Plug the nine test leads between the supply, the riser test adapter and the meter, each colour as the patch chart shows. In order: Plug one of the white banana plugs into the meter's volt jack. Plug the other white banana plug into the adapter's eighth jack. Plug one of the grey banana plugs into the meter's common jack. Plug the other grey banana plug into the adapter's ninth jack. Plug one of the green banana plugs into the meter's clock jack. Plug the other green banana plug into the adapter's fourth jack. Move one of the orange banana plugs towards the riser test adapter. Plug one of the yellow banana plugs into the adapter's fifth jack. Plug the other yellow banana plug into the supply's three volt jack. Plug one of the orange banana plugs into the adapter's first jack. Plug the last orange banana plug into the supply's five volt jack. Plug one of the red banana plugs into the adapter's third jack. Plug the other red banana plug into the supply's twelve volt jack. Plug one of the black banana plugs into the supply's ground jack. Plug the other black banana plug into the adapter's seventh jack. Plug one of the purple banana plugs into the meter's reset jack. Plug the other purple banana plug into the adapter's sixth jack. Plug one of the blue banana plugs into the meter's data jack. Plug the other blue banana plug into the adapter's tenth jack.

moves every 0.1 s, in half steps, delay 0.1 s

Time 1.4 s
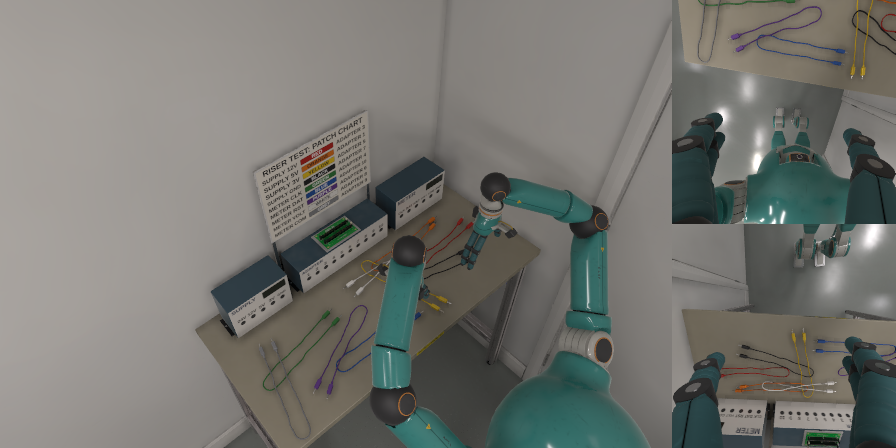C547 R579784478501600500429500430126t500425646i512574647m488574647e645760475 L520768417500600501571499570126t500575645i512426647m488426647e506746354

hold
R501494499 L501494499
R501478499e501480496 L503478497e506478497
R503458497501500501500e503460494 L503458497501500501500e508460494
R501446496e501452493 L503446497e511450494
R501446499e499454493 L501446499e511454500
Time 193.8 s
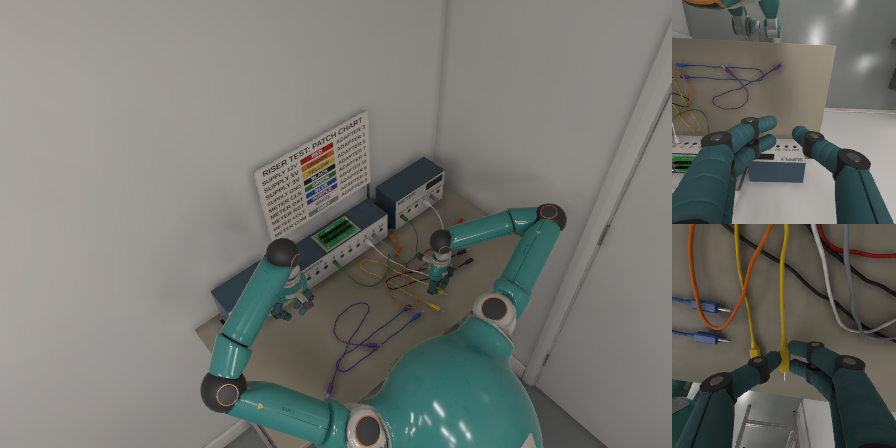C547 R553843491502600499559500581006t500489642i512512645m488512645e625770490 L451767422496600505421500439016t500518646i512484646m488484646e420744362

R483416512498440496500
R484434511498428493500
R483446512500424493500
R486450512500424493500
R486452512500426493500
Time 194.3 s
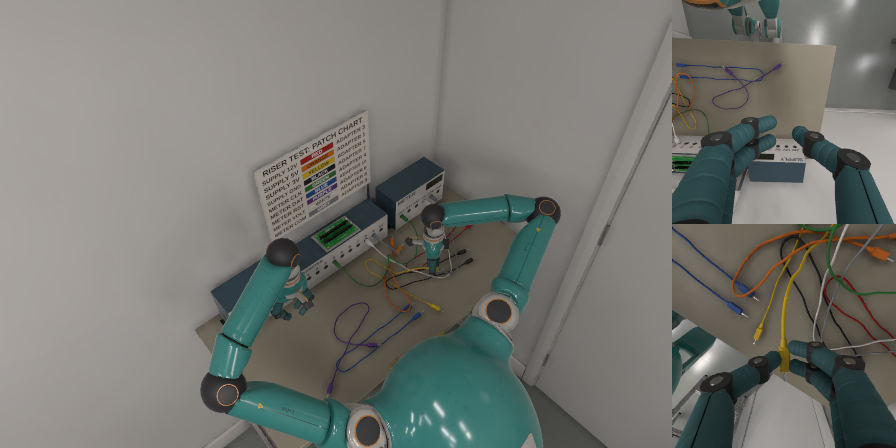C547 R549824494506600500510500600006t500489642i512512645m488512645e620766492 L451767422496600505421500439016t500518646i512484646m488484646e420744362

R484452511502426494500e475480506
R486452509502426494500
R486450509502424494500
R486452512504424495500
R486452512505426496500
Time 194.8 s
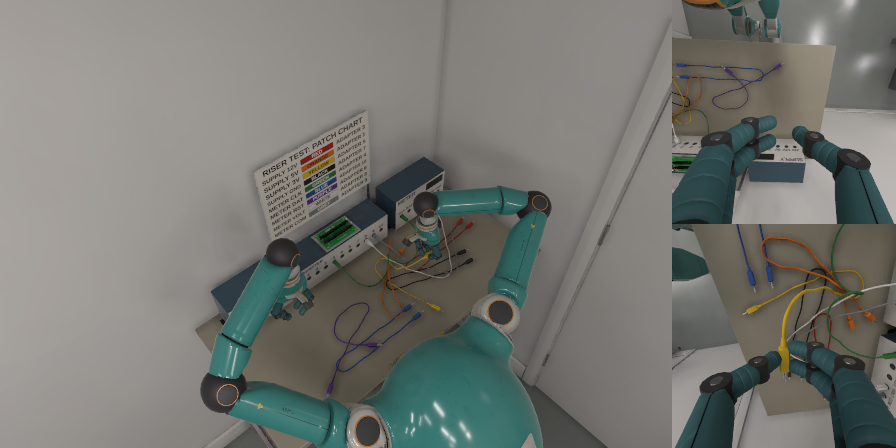C547 R545811497510599507442500582006t500489642i512512645m488512645e614762494 L451767422496600505421500439016t500518646i512484646m488484646e420744362

R487452510505426496500
R487450510505426496500
R487450510505424496500e498488496
R487452510504424498500e499488494
R487452510506426499500e501492496
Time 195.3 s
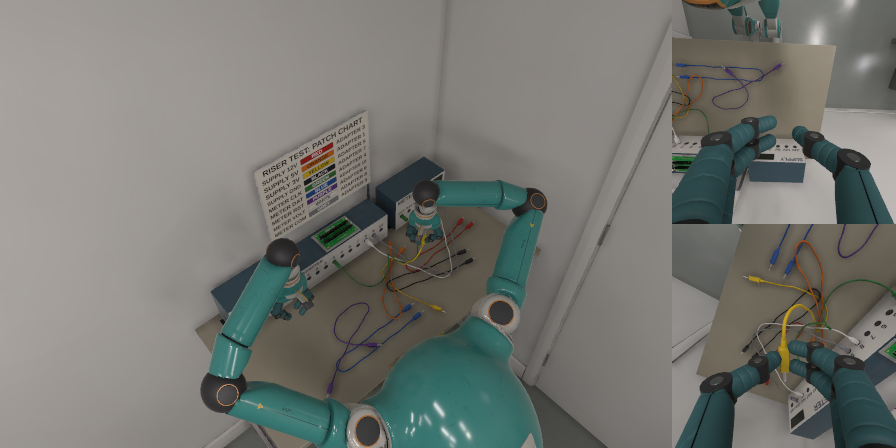C547 R542797501504599516403500524006t500489642i512512645m488512645e611759494 L451767422496600505421500439016t500518646i512484646m488484646e420744362

R489450512507426500500
R489450512507424500500
R489444512509424502500
R490434510511428506500
R497410508517442511500
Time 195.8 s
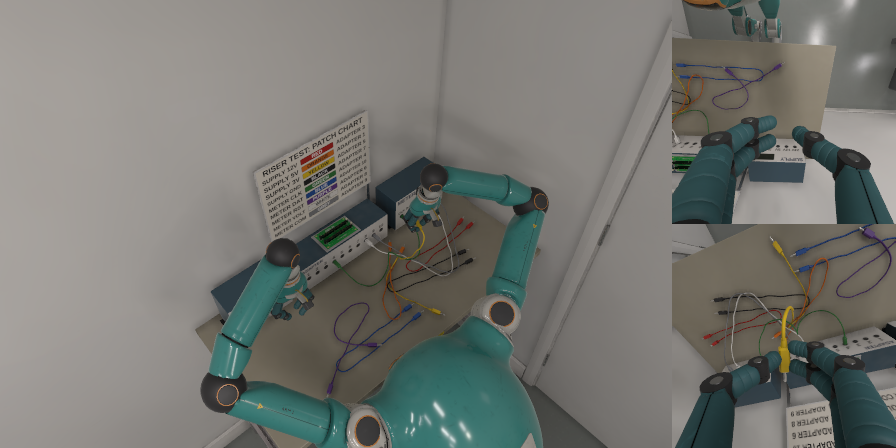C547 R537781504488597520414500449006t500489642i512512645m488512645e611758493 L451767422496600505421500439016t500518646i512484646m488484646e420744362

R505388504525456519500e513480482
R508378499528474526500
R514376495528490529500
R514378495530498530500
R514378495530500530500
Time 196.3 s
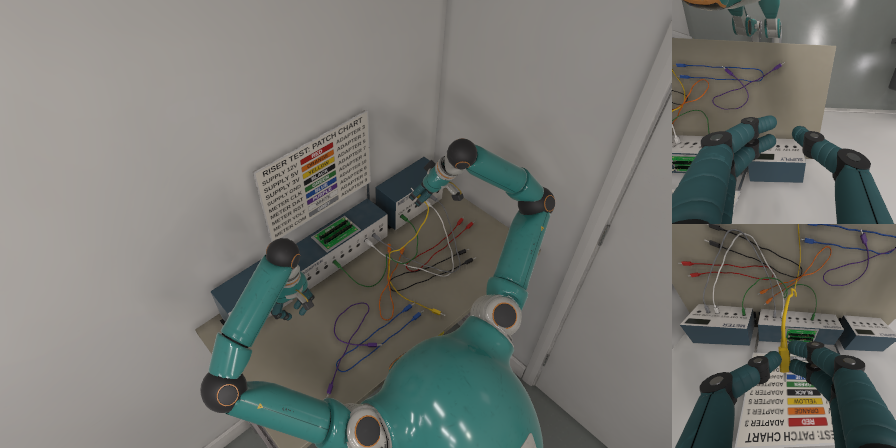C547 R538753505463587534432500427006t500489642i512512645m488512645e613753490 L451767422496600505421500439016t500518646i512484646m488484646e420744362

R514378495529502532500t500518491i500482492m500483492e498472483
R512378494529502532500e498472483
R514378495530500530500e494472485
R514378495530500530500
R514378495529500532500e479476491
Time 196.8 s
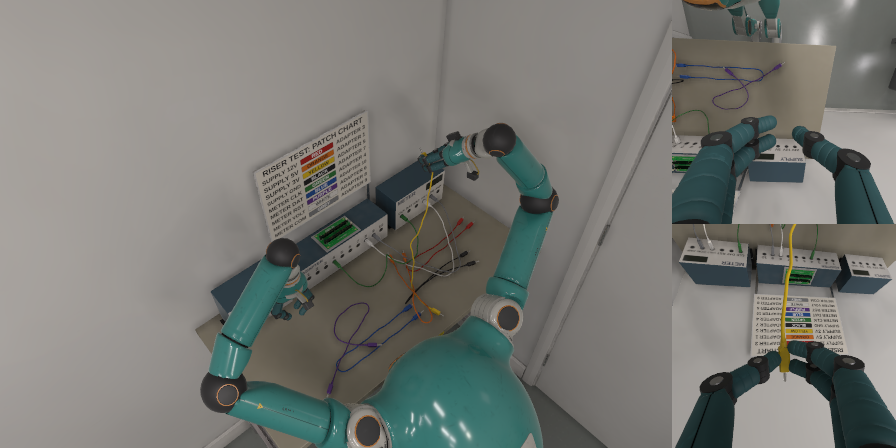C547 R541718505442560554432500427006t500488642i512512645m488511645e612746486 L451767422496600505421500439016t500518646i512484646m488484646e420744362

R511378496527500531500
R512378497527502528500
R512378497525502527500e465466486
R511384496523500525500e464466485
R508394499521500521500e461466483
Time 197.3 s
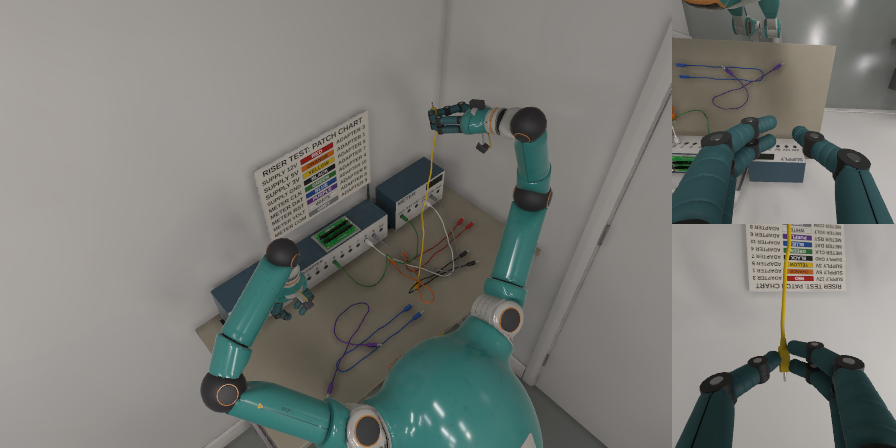C547 R545680504429525566432500427006t500488642i512512645m488511645e603735481 L451767422496600505421500439016t500518646i512484646m488484646e420744362

R508414499517502518500e466470482
R504436498512502514500e474476485
R503466500e486488492
R502490501
hold
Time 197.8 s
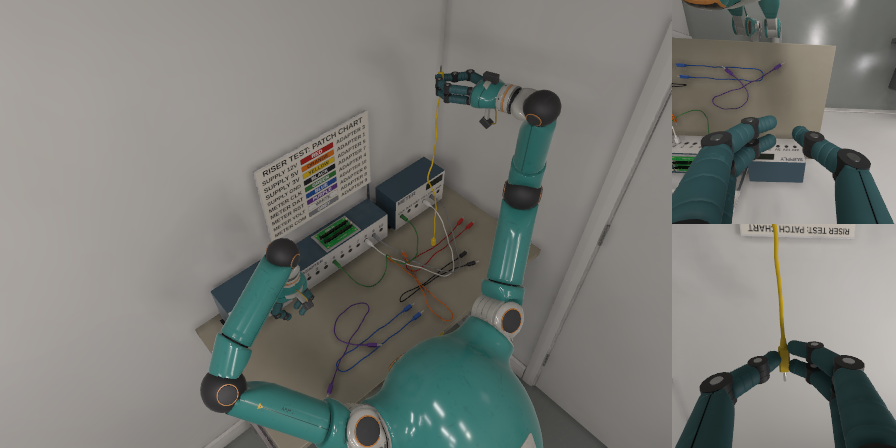C547 R546663503427509568432500427006t500488642i512512645m488511645e597730478 L451767422496600505421500439016t500518646i512484646m488484646e420744362

hold
hold
hold
hold
hold
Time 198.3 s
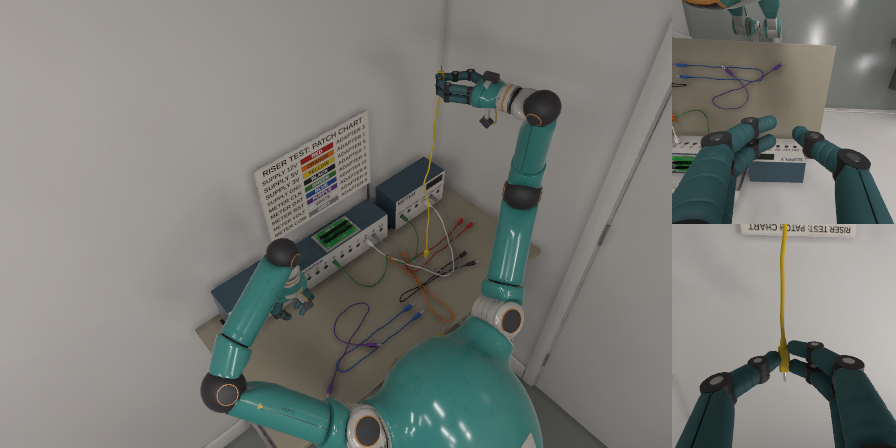C547 R546663503427509568432500427006t500488642i512512645m488511645e597730478 L451767422496600505421500439016t500518646i512484646m488484646e420744362

hold
hold
hold
hold
hold
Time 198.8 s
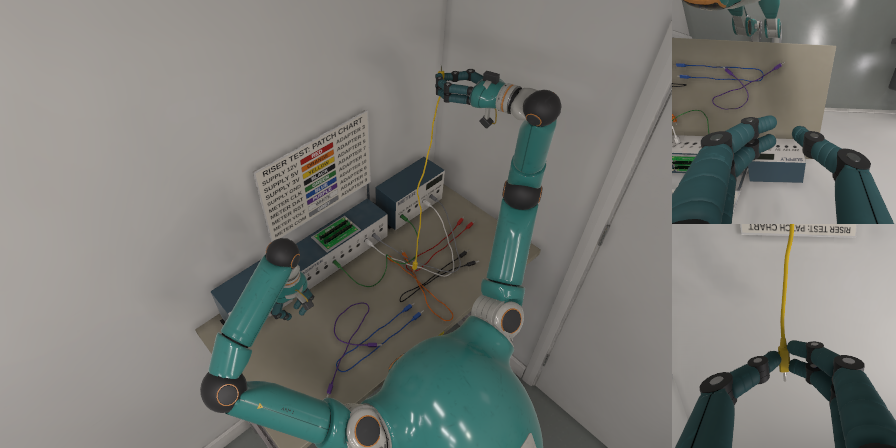C547 R546663504427509568432500427006t500488642i512512645m488511645e597730478 L451767422496600505421500439016t500518646i512484646m488484646e420744362

E489500
E464500
E431500
E404500
E392500
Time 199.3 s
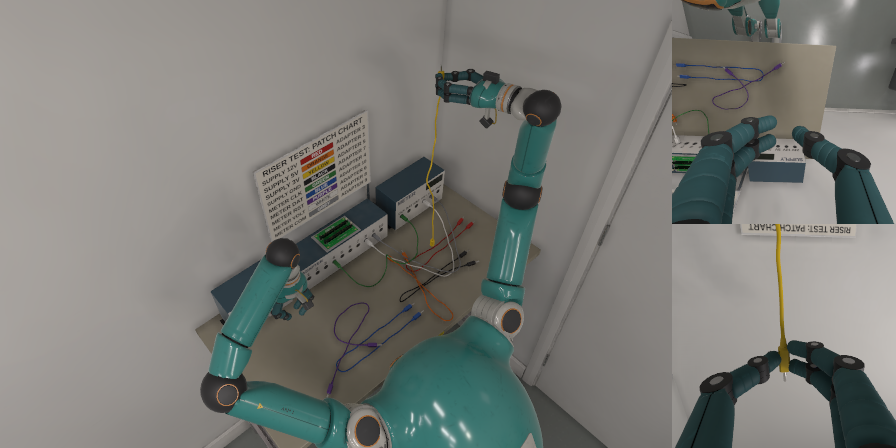C547 R546663504427509568432500427006t500488642i512512645m488511645e597730478 L451767422496600505421500439016t500518646i512484646m488484646e420744362

E400500
E427500
hold
hold
hold
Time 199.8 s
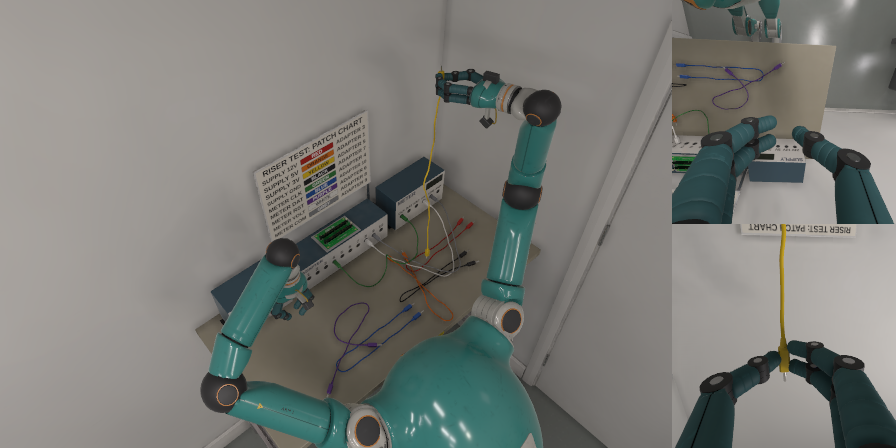C547 R546663504427509568432500427006t500488642i512512645m488511645e597730478 L451767422496600505421500439016t500518646i512484646m488484646e420744362

hold
hold
hold
hold
hold
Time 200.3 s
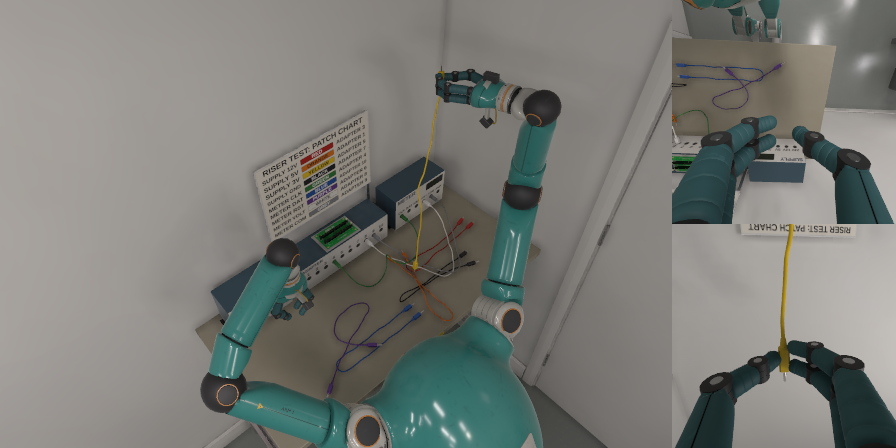C547 R546663504427509568432500427006t500488642i512512645m488511645e597730478 L451767422496600505421500439016t500518646i512484646m488484646e420744362

hold
hold
hold
hold
hold
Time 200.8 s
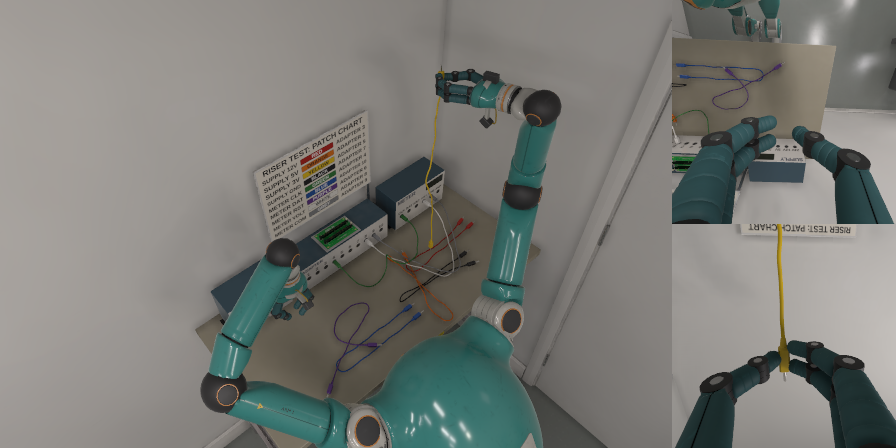C547 R546663504427509568432500427006t500488642i512512645m488511645e597730478 L451767422496600505421500439016t500518646i512484646m488484646e420744362

hold
hold
hold
hold
Ri500482491
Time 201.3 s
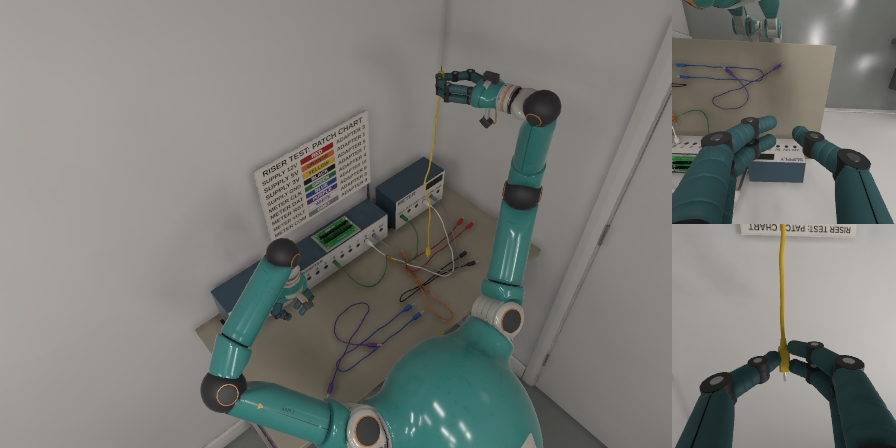C547 R546663504427509568432500427006t500488642i512512645m488511645e597730478 L451767422496600505421500439016t500518646i512484646m488484646e420744362

hold
hold
hold
hold
hold
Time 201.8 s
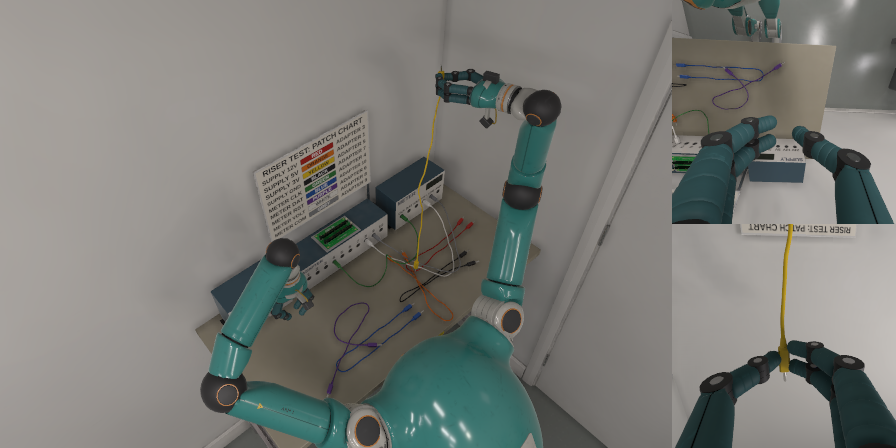C547 R546663504427509568432500427006t500488642i512512645m488511645e597730478 L451767422496600505421500439016t500518646i512484646m488484646e420744362

hold
hold
hold
hold
hold
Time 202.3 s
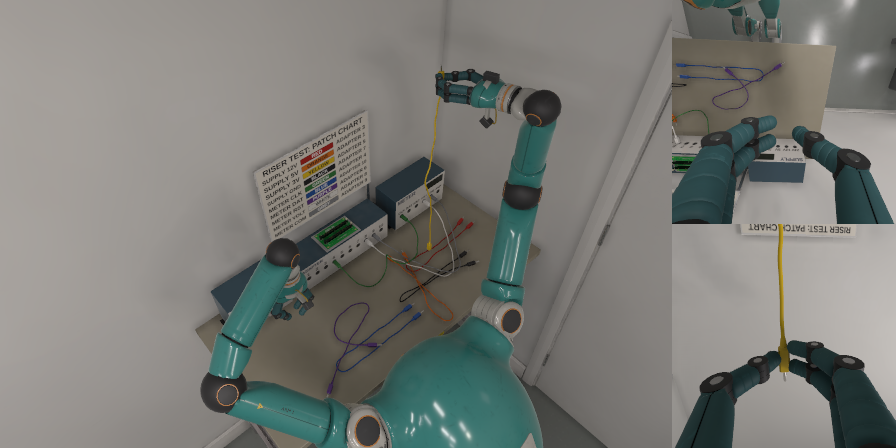C547 R546663504427509568432500427006t500488642i512512645m488511645e597730478 L451767422496600505421500439016t500518646i512484646m488484646e420744362

hold
hold
hold
hold
hold
